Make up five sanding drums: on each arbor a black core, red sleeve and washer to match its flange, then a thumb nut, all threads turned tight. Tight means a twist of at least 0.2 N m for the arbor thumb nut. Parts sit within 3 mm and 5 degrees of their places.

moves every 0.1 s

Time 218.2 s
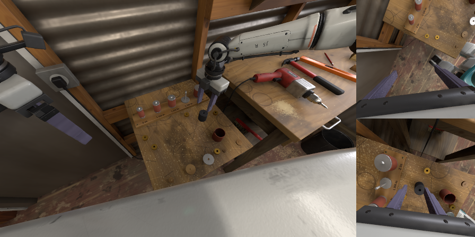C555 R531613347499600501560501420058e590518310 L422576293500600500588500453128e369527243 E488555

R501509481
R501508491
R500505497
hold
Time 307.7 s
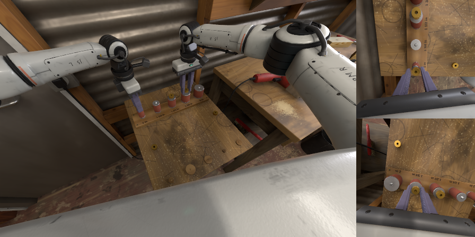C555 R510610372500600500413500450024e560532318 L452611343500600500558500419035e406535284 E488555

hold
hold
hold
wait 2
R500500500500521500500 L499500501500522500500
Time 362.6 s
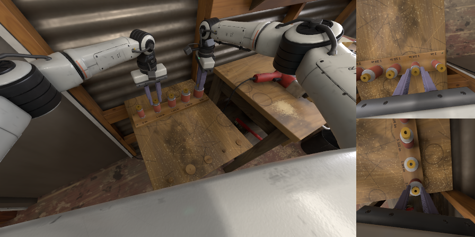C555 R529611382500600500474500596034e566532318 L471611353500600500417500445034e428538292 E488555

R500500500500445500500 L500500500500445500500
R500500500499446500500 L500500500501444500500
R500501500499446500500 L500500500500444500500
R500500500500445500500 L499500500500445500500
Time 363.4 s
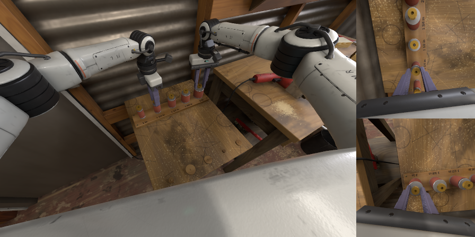C555 R529611382500600500404500472034e566534318 L471611353500600500558500418034e428537292 E488555

L500500500500488500500
R500500500500498500500
R500500500500500500479 L500500499499500500480
hold
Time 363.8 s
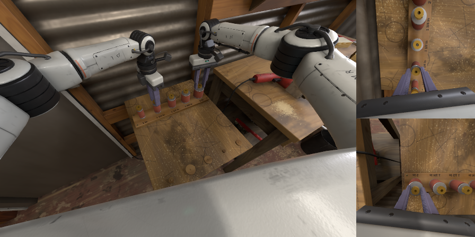C555 R529611382500600500405500468034e566534318 L471611353500600500562500421034e428537292 E488555

hold
hold
hold
hold
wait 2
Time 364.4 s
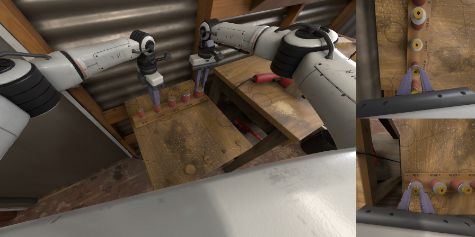C555 R529611382500600500405500468024e566534318 L471611353500600500562500421024e428537292 E488555

R500500500500523500500 L500500501501523500500
R500500500500546500500 L500500501501546500500
R500500500500554500500e499495500 L499500501500555500500e499499500
R500500500500555500500 L499500501500555500500
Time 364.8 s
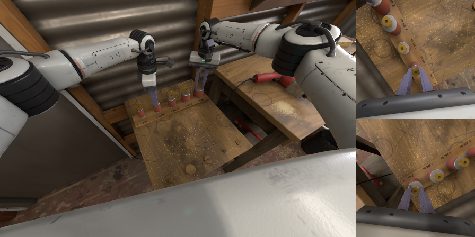C555 R529610382500600500405500532024e566532318 L471610353500600500501500400024e428536292 E488555

R500500500500555500500 L499500501500555500500
R500500500500555500500 L499500501500556500500
R500500500500555500500 L499500501500556500500
R500500500500555500500 L499500501501555500500
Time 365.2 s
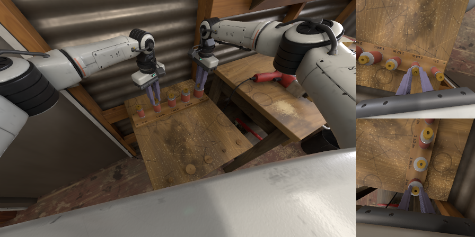C555 R529610382500600500459500591024e566532318 L471610353500600500427500432024e428536292 E488555

R500500500500555500500 L499500501501555500500
R500500500500555500500 L499500500500555500500
R500500500500555499500 L499500500500555500500
R500500500500555499500 L499500500500556500500
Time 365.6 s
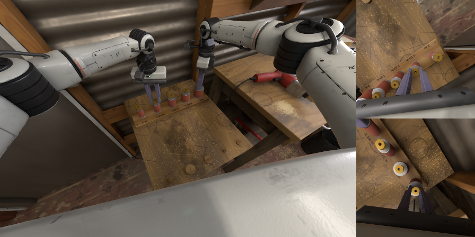C555 R529610382500600500539500592024e565531318 L471610353500600500400500508024e428536292 E488555

R500500500500555500500e497495501 L499501500500556500500
R500500499500555500500 L499501500500555500500
R500500499500555500500 L499501500500555500500
R500500499500555500500 L499501500500555500500
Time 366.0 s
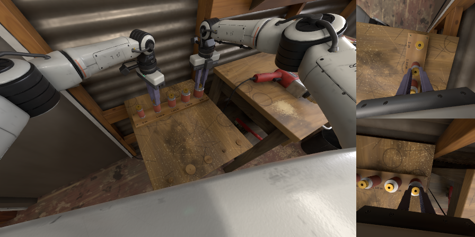C555 R529611382500600500594500533024e565530317 L471610353500600500439500579024e428537292 E488555

R500500499500555500500 L499501500500555500500
R500500499499555500500 L499501501500555500500
R500500499499555500500 L499501501500556500500
R500500499500555500500 L499501501500556500500
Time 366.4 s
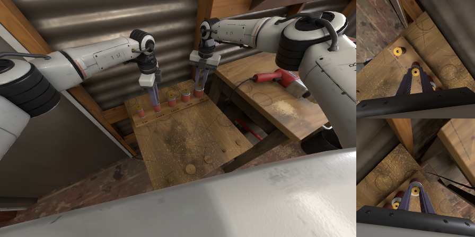C555 R529611382500600500593500462024e565529318 L471610353500600500507500600024e428537292 E488555

R500500499500554499500 L499501501500555500500
R500500499499554500500 L499501501500555500500
R500500499499555500500 L499501501500555500500
R500500499499555500500e496495500 L499501501500555500500
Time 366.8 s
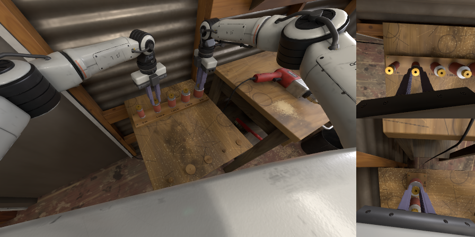C555 R529611382500600500526500403024e564528317 L471610353500600500585500553024e428537292 E488555

R500500499500555499500 L499501501500555500500
R500500500499555499500 L499501501501556500500
R500500500499555500500 L499501501501556500500
R500500500500551500510 L499501501500551500510
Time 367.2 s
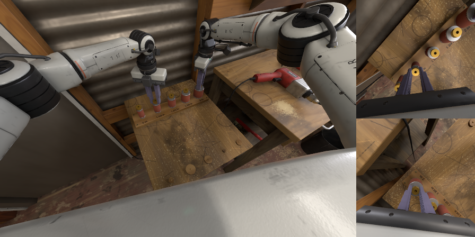C555 R529611382500600500447500415024e563526317 L471611353500600500596500474024e428537292 E488555

R500500500500532500500 L499501501500532500500
R500500500500512500500
hold
L501500500500500500500
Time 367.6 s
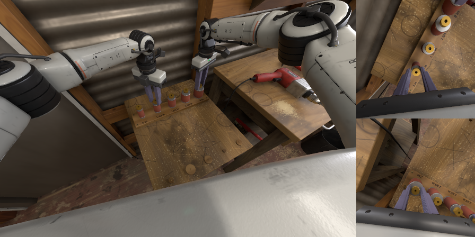C555 R529611382500600500431500427034e563526317 L471611353500600500590500456034e428538292 E488555

hold
hold
hold
R500500500500477500500 L500500500500477500500
R500500500500454500500 L500500500500454500500
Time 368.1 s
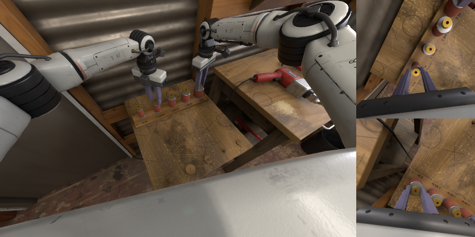C555 R529611382500600500442500419034e563526317 L471611353500600500595500468034e428538292 E488555

R500500500500446500500 L500500500500445500500
R500500500500445500500 L500500500500444500500
R500500500500445500500 L500500500500444500500
R500500500500445500500 L500500500500445500500
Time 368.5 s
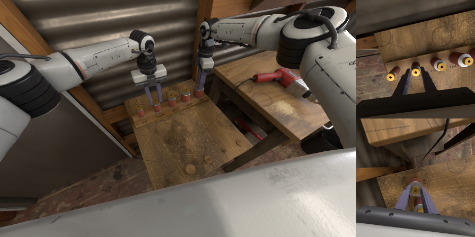C555 R529611382500600500520500402034e564528317 L471611353500600500587500549034e428538292 E488555

R500500500500445500500 L500500500500445500500
R499500500500445500500 L500500500500445500500
R500500500500445500500 L500500500500445500500
R500500500500445500500 L500500500500445500500
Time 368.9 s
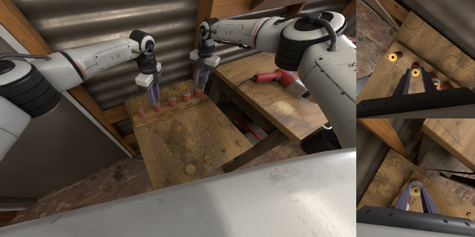C555 R529611382500600500586500448034e564529318 L471611353500600500523500597034e428537292 E488555

R500501500500445501500e500500501 L500500500500444500500
R500501500500446501500 L500500500500444500500
R500499500500446500500 L500500500500445500500
R500500500500445500500 L500500500500445500500
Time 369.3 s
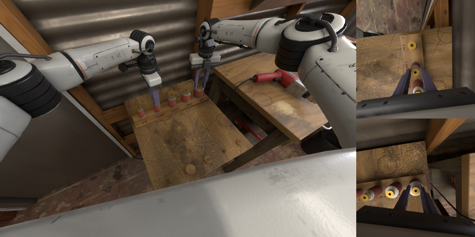C555 R529611382500600500596500527034e565530318 L471611353500600500443500582034e428537292 E488555

R500500500500445500500 L500500500501445500500
R500500500500445500500 L500500500501444500500
R500500500500445500500 L500500500500444500500
R500500500500445500500 L500500500500445500500
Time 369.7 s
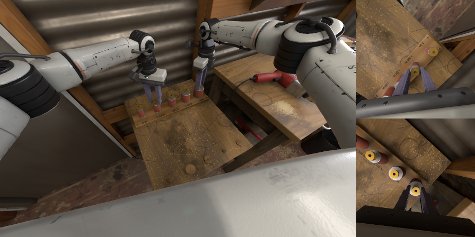C555 R529611382500600500554500584034e565531318 L471611353500600500403500523034e428537292 E488555

R500500500500445500500 L500500500500445500500
R500500500499445500500 L500500500500445500500
R500501500499445500500 L500500500500445500500
R500500500500445501500 L500500500500444500500
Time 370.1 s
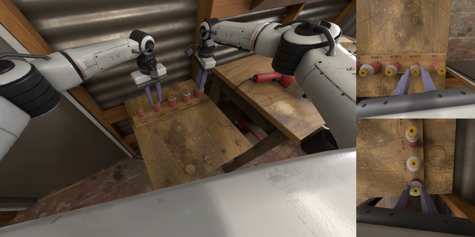C555 R529611382500600500464500593034e565532318 L471611353500600500423500436034e428537292 E488555

R500500500500446501500 L500500500500444500500
R500500500500446500500 L500500500500445500500
R500500500500445500500 L500500500500445500500
R500500500500445500500e499499500 L500500500500445500500
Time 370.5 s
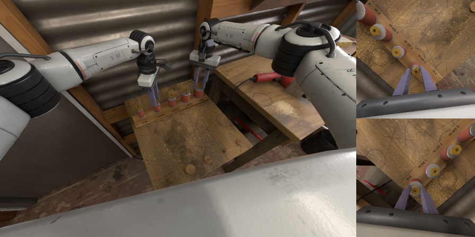C555 R529611382500600500407500537034e566533318 L471611353500600500496500400034e428537292 E488555

R500500500500445500500 L500500500500445500500
R499500500500449500500 L500500500500448500500
R500501500500468500500 L500500500500467500500
R500500500
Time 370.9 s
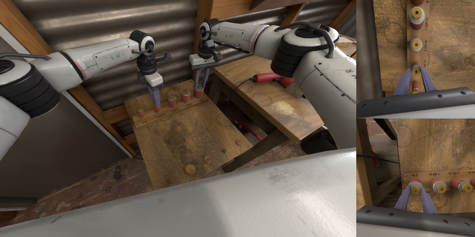C555 R529611382500600500405500470034e566534318 L471611353500600500561500421034e428537292 E488555

R501500500500498500500
R500499500500500500479 L500500499500500500480
R500500500
L500500500
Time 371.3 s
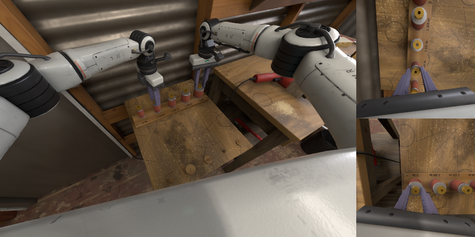C555 R529611382500600500405500469026e566534318 L471611353500600500562500422033e428537292 E488555

hold
hold
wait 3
R500500500500521500500 L500500501500522500500
R500500500500543500500 L500500501500544500500
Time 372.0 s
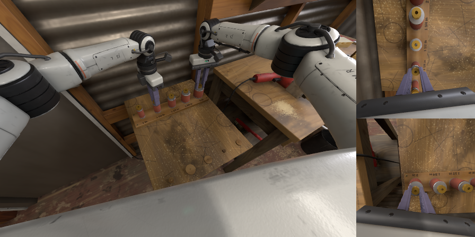C555 R529611382500600500404500472024e566534318 L471611353500600500559500419024e428537292 E488555

R500500500500551500500 L500500501500551500500
R500500500500551499500 L500500501500552500500
R500500500500551499500 L500500501500552500500
R500500500500551500500 L500500501500552500500
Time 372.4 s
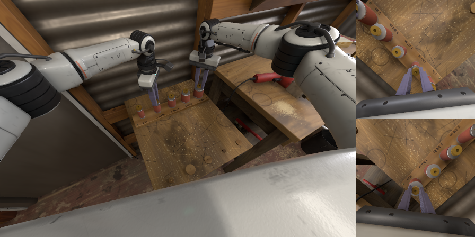C555 R529611382500600500416500554024e566533318 L471611353500600500478500402024e428537292 E488555

R500500500500552500500e498495500 L500500500500553500500
R500500500500552500500 L500500500500553500500
R500500500500551500500 L500500500500552500500
R500500500500551500500 L500500500500552500500
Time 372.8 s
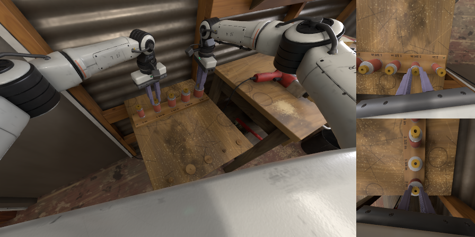C555 R529610382500600500478500597024e566531317 L471610353500600500415500447024e428537292 E488555

R500500500500551500500 L500500500500552500500
R500500500500551500500 L499500500500552500500
R500500500500551500500 L499500500500552500500
R500500499500552500500 L499500500500551500500
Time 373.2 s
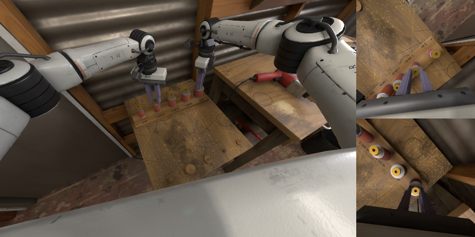C555 R529610382500600500552500586024e565531318 L471610353500600500402500522024e428537292 E488555

R500500499500552499500 L499500500500551500500
R500500499500551499500 L499500500500552500500
R500500499500551500500 L499500500500552500500
R500500499500551500500 L499500500500552500500
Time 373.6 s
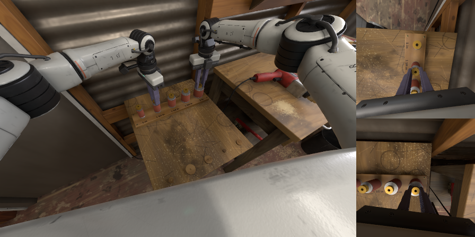C555 R529610382500600500597500525024e565530317 L471610353500600500446500584024e428538292 E488555

R500500499500551500500e497495501 L499500500500552500500
R500500499499551500500 L499500500500551500500
R500501499499551500500 L499500500500551501500
R500501499500552500500 L499500501500552501500
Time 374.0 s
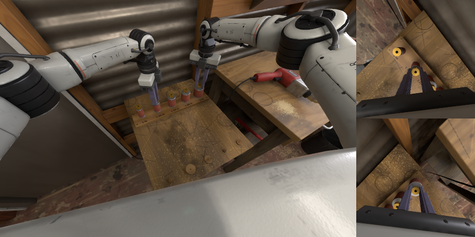C555 R529610382500600500587500451024e564528317 L471610353500600500520500598024e428537292 E488555

R500501499500552499500 L499500501500552500500
R500501499499551500500 L499500501500552500500
R499501499499551500500 L499500501500552500500
R500501499500551500500 L499500501500552501500
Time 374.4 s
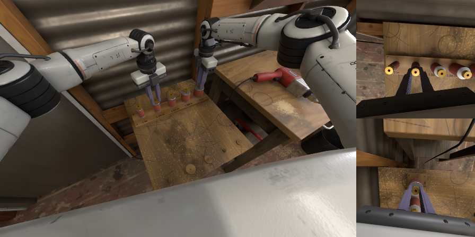C555 R529610382500600500528500404024e564527317 L471610353500600500583500555024e428538292 E488555

R500501499500551499500 L499500501500551500500
R500501500499551500500 L499501501500551500500
R499501500499552500500 L499501501501552500500
R500501500500548500510 L499501501501549500510
